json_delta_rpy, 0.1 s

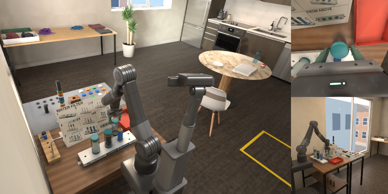R 510 -6 141, -1 0 -100, 7 -100 0, 73. Base. Camera -510 480 1141, 66 -50 -56, -55 -83 8

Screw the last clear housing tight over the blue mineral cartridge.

{"arm": {"grip": 0.41}}
